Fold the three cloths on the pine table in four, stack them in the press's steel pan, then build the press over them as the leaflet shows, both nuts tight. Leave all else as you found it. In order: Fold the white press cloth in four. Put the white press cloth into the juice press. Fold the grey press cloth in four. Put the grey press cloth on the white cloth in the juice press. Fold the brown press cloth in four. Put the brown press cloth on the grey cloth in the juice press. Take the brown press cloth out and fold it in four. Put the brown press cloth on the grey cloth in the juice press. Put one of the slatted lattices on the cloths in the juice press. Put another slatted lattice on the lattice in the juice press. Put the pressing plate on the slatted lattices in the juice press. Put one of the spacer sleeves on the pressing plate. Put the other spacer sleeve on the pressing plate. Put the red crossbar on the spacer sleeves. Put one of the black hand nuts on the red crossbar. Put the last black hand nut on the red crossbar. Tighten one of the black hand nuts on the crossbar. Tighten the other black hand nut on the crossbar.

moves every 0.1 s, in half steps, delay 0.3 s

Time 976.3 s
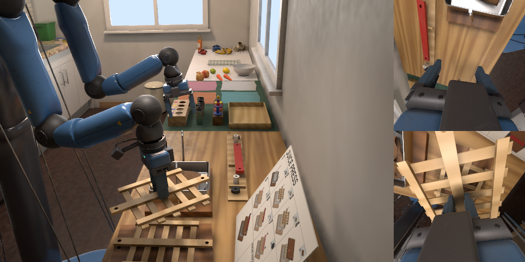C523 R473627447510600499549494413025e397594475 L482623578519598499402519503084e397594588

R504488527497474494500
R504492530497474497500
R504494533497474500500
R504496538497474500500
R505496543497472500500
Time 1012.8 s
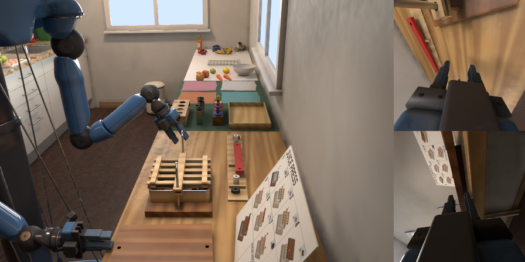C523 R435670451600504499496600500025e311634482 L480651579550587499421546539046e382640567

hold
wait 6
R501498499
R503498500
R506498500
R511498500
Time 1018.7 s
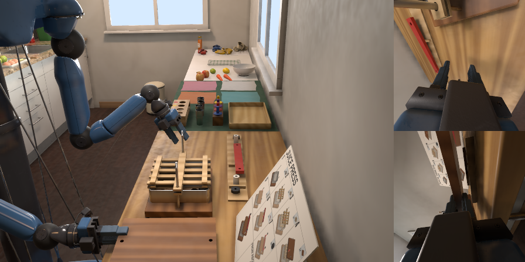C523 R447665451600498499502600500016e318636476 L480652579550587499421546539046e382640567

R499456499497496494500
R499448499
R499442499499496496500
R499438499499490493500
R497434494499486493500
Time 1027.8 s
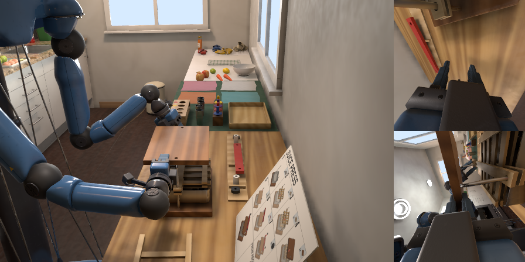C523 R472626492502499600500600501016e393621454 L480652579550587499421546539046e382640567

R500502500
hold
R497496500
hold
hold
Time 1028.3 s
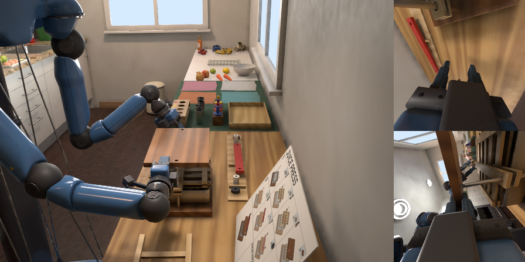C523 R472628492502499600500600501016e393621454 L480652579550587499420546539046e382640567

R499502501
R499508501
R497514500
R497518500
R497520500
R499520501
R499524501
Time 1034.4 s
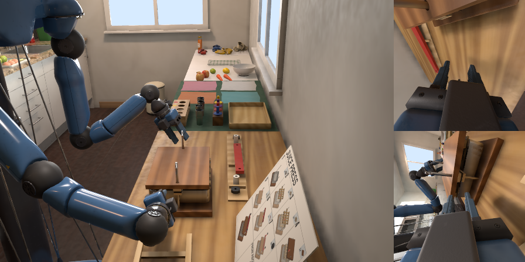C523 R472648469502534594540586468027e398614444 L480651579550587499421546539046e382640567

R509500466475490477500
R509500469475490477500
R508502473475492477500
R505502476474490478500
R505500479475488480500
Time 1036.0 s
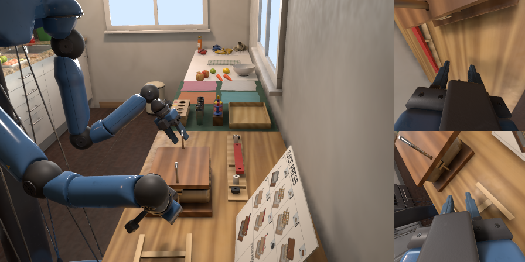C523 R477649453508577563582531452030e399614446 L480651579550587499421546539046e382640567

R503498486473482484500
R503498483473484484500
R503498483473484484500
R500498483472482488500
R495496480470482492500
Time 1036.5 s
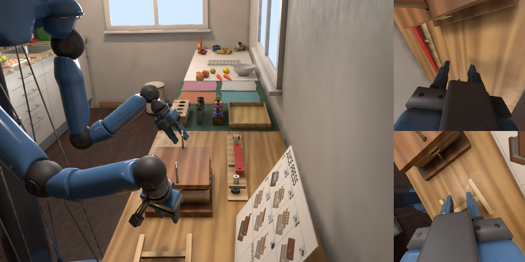C523 R478649450511589545591509460033e397616448 L480651579550587499421546539046e382640567

R489496477469482494500
R485498476470482495500
R481498474470484495500
R478496471470484495503
R472496471470482495500
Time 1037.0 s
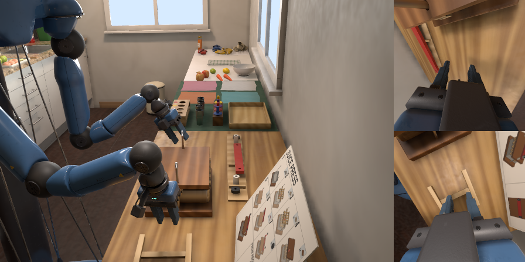C523 R476649444516597519597488479033e395620453 L480652580550587499421546539046e382640567

R469494471469482497500
R468494470469482497500
R467494468470482498500
R461494468470484504500
R452494468469488508500
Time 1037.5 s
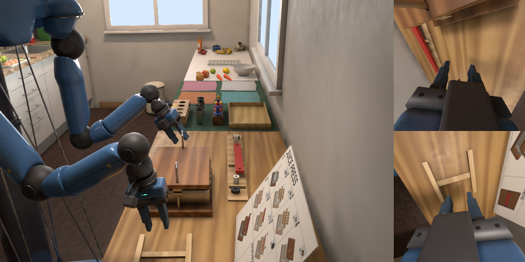C523 R469647436519598494598481500036e387625457 L480651579550587499421546539046e382640567

R444494468469488511500
R440492466469488511500
R440492469472488511500
R443494472476490509500
R455494477480492508500
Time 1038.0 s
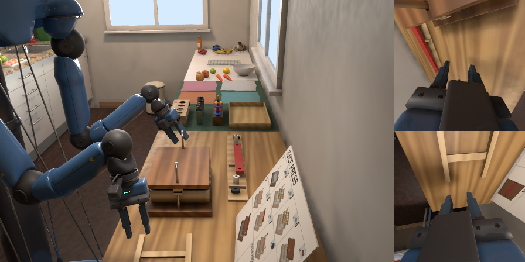C523 R458646427518594471598487517036e380630459 L480652579550587499421546539046e382640567

R468496484486496505500
R482498493491498503500
hold
hold
hold
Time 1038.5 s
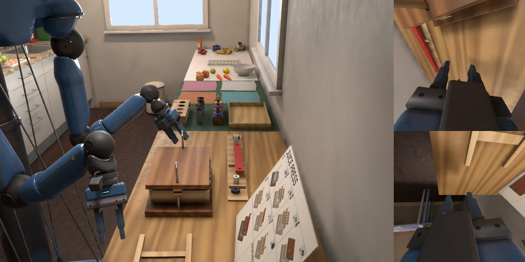C523 R444644420514587453596499527036e369634462 L480651579550587499421546539046e382640567

R500496500 L500496500
R500484500e501486499 L500484500e500486500
R500470500e501468499 L500470500e500470500
R500458500e501460499 L500458500e500460500
R500448500e507456499 L499448501e506460500
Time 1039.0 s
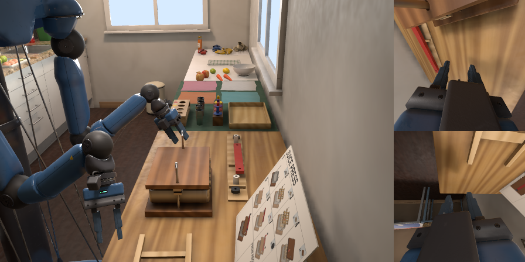C523 R444643420514586452596500528036e369635462 L480651579550587499420546539046e382640567

R500450500e506458497 L500450500e506460500
R500458500e501460499 L500458500e501460501
R500462500e500460500 L500462500e499460499
R500462500e500460500 L500460500e499460499
R499462501e500460500 L500460500e499460499
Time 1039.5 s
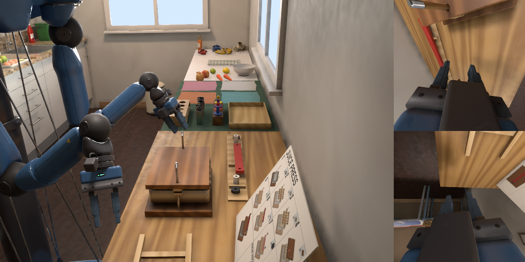C523 R444630420514586452596500528036e370622462 L480637580550587499421546539046e383627567

R499460501e500460500 L500460500e500460500
R500460500e500460500 L500462500e497460500
R500470500e496460501 L500470500e493460498
R500484500e494474500 L499484499e492472497
hold
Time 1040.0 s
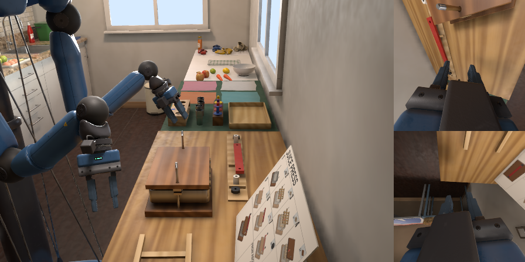C523 R444620420514586452596500528036e370613462 L480627580550587499421546539046e383618567

R499500499 L499500501
hold
hold
hold
B502504503
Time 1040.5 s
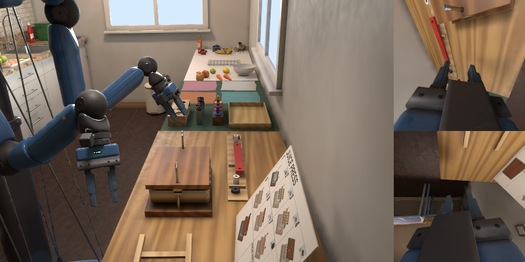C523 R444617420514587452596500528036e369608462 L479625580550587499421546540046e382613567

B505513510
B509524520
B512535529
B515544537
B518552543
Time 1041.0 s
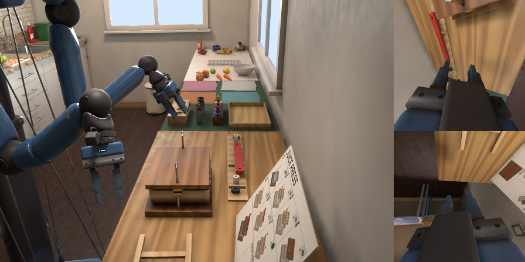C523 R448617424516587453595499530036e371608464 L480624584550587500420546538046e383613569

B520557547
B520559549
B519559549
B519557548
L497498500 B518553545
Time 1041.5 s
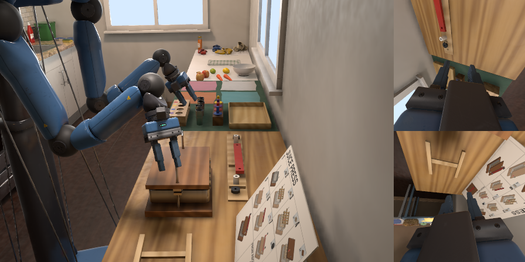C523 R483617465522587455590500545036e398608489 L489625628549587508415546525046e394613595

B516547540
B513538532
B510528524
B506517515
hold
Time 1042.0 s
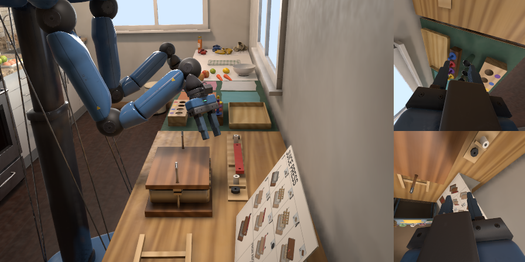C523 R512617517530586459580500560036e426608529 L489625679547587516412546509046e402613631

hold
hold
hold
hold
hold
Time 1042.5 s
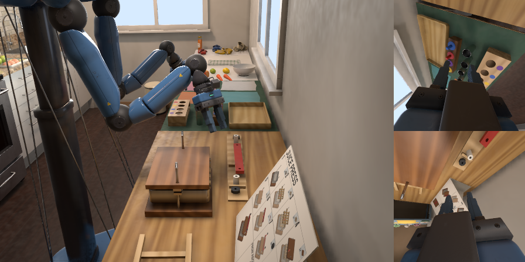C523 R515617524531586461578500562036e429608534 L488624685547587517412546507046e402613636

hold
hold
hold
hold
hold
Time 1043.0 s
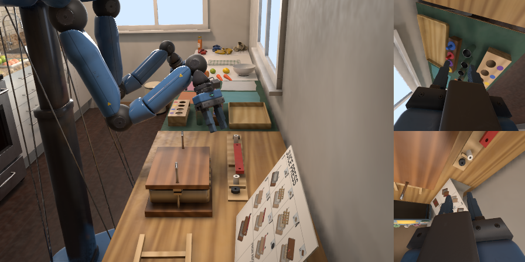C523 R515617524531586461578500562036e429608534 L488625685546587517411546506046e402613636

hold
hold
hold
hold
hold
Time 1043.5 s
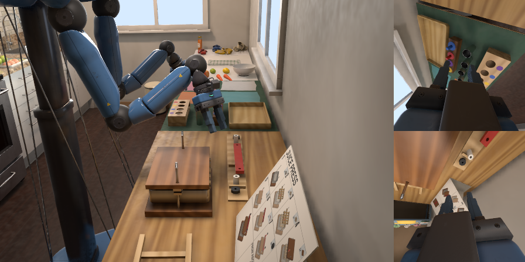C523 R515617524531586461578500562036e429608534 L488625685547587518412546507046e402613636

hold
hold
hold
R504506501500504500500 L514502483504506501497
R510514502500508500500 L532506464508514503500
R514520503500510500500 L545510448510520504500
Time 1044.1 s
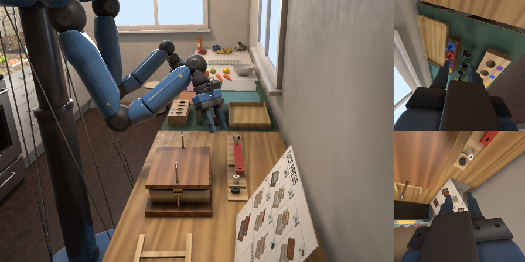C523 R515617524531586461578500562036e429608534 L488624685547587518412546507046e402613636

R517524503500512500500 L555512439513526504500
R520530503500514500500 L561516433515528505500
R520532503500516500500 L561520430515530505500
R518532505500516500500 L559520432515532505500
R515532505500516500500 L555522433514532506500
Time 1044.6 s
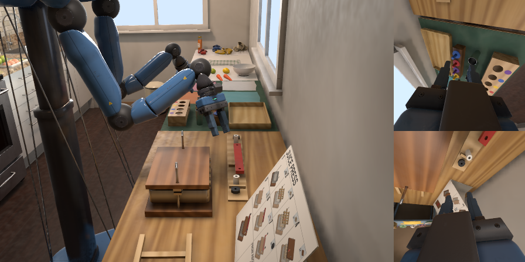C523 R518621524528586458583500556036e432607535 L497627674546587518412542523043e405613637

R515534505500516500500 L554524434515530505497
R517534503501516499500 L552526436515530505500
R514534503501516499500 L549526439517532506500
R514534503500516500500 L545526443517532506500
R513536502500514500500 L542526446514530506500
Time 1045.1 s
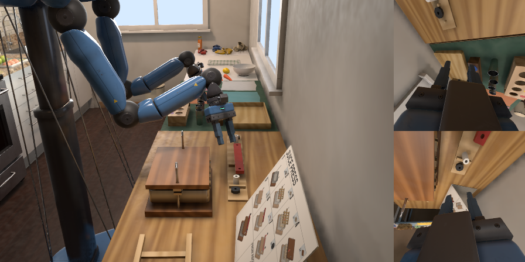C523 R523632526520586454591500541036e437605537 L515634654547587518423530556042e415612637

R511536503500512500500 L541528447513526504500
R511536503500510500500 L538530450511522503500
R511536503501510499500 L535532450508520503497
R508538503501508499500 L533536454508518503500
R510538502500508500500 L532538455510518504496
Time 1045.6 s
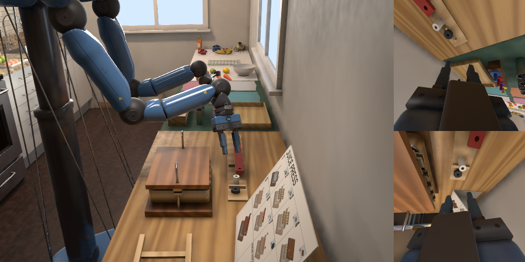C523 R527642526514586451596500528036e442602538 L527642638546587518440516579040e424610635

R508540503500508500500 L529540455508518503500
R507540502500506500500 L528540459508518503500
R507534502500506500500 L522538465508518503500
R504530501501506499500 L516532471507514502500
R503524500501504499500 L512526478506510500500
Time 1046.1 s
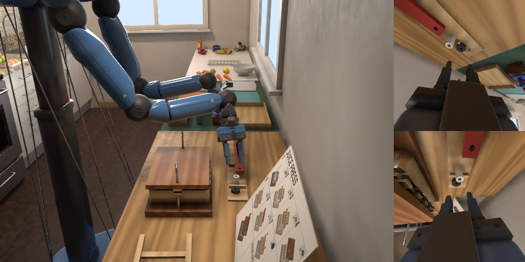C523 R530652527510586451598500520036e446600539 L536651627546587518453507588036e431608632

R503516500500504500500 L507518485503508500500
R501508501 L503510492
R499502501 L501502499500502500500
hold
hold
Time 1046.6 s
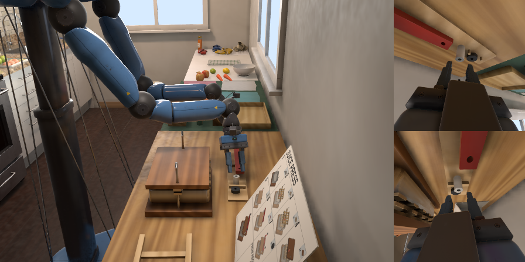C523 R531660527507586450599500515036e450598540 L541660619547587518465500594036e436606629

hold
hold
hold
L500498503
hold
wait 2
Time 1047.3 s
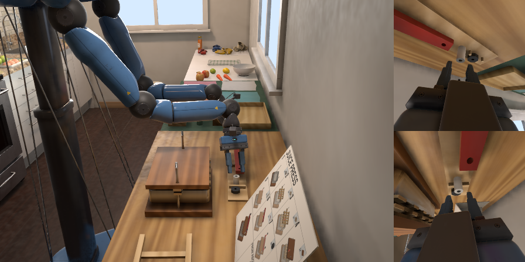C523 R531660527507586450599500515036e449598540 L541661619547587517465500594036e436606629

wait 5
R500504500 L500504500
R500508500 L500508500500500500497
R500512500 L500512500
R500516500 L500516500
R500518500 L500518500
R501518501500500500497 L499518501
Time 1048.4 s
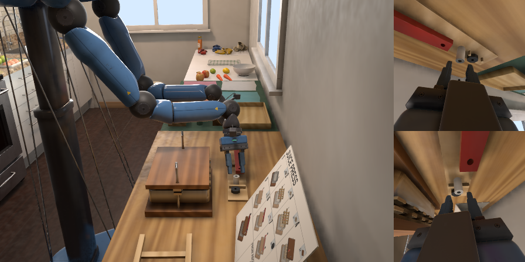C523 R531661527507586450599500515036e450598540 L541661620547587517465500594036e436606629

R501516501 L499516501
R500516500 L499518501
R499514501501500499497 L500514500
R500508500 L499508499
R499504499
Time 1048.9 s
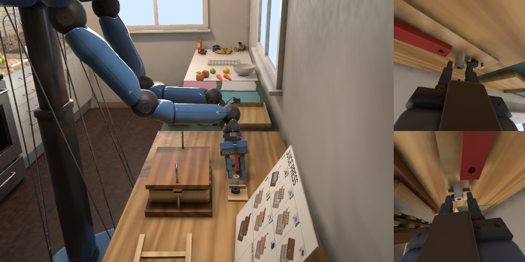C523 R531666527507586450599500515036e451597540 L541666620547587517465500594033e436606629

hold
R500500500500498500467 L500498500500500500467
hold
hold
hold
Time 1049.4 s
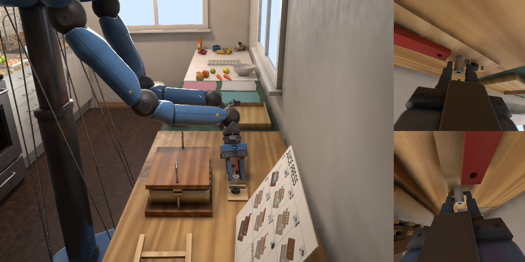C523 R531668527508587451599500515033e451596540 L541668620547587517465500594033e436606629

hold
hold
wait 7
R499492501 L500492500
R499484501 L500484500
R500474500 L500474500
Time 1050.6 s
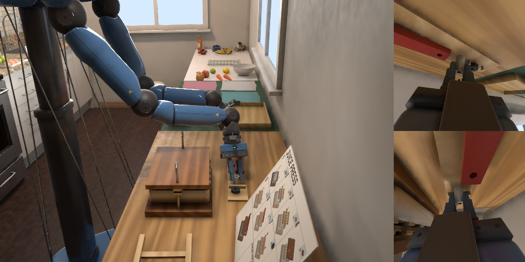C523 R531668527508587451599500515020e451597540 L541668620547587517465500594020e436606629

R499464499 L500466500
R499456499499498501500 L497456497500502500500
R499448499499492501500 L494448494500504500500
R493438496500486500500 L483438483500508500500
R489430491500482500500 L474430470500512500500
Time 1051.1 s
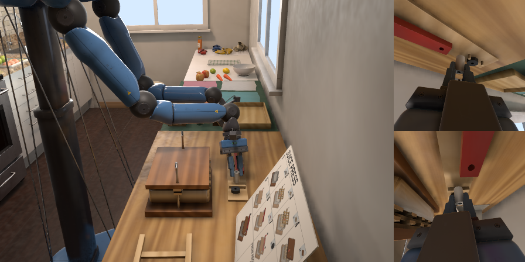C523 R531662527508587451599500516020e449598539 L541662620547587517465500594020e435606629

R485428487500482500500 L464428460500514500500
R479430484500482500500 L458428454501514501500
R478438483499482501500 L458438451501514501500
R475446480499482501500 L458446448500516500500
R471450475500484500500 L454452444500518500500
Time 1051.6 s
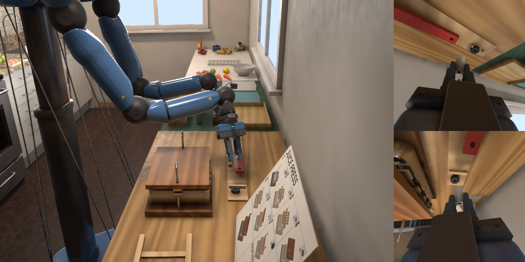C523 R529646526514587453596500529020e443602538 L535645613549586513474501597020e431608629

R464452471500484500500 L453454440499518501500
R458456465497484500500 L449456435499520501500
R455458462497486500500 L446458433500520500500
R453462460500486500500 L445462431500518500500
R451468461500484500500 L445468431501518501500
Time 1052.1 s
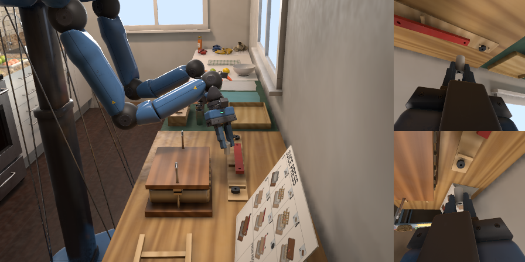C523 R521630519522587456590500545020e434606534 L523630599550586505489500599020e426609626

R451476461499486501500 L447476434501520501500
R451484461499488501500 L449482435499520501500
R446488458500490500500 L446488435499518501500
R440490455500492500500 L445488434500518500500
R437492452500494500500 L445490437500520500500
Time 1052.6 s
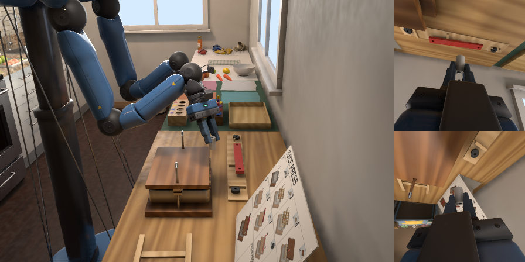C523 R508621509529586459582500557020e422610530 L508620580550586497508499600020e423609623

R439494454500496500500 L447492440499520501500
R447496462499496501500 L453496445499518501500
R457498470499496501500 L463498453500518500500
R465500475 L470502463500514500500
R471504478 L475506468499510501500
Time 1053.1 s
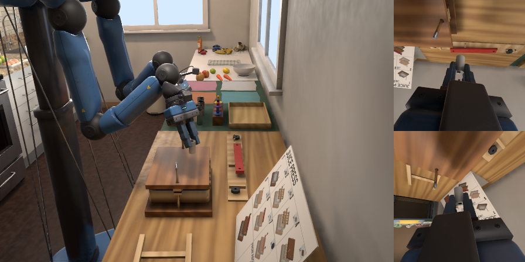C523 R492618496532587462577499563020e408612528 L493618562548587487526500597020e419610619

R479506484 L479508476499508501500
R485508490 L485508481500506500500
R490506493 L490508490500504500500
R494506497 L494506494500504500500
R497504500 L497504497
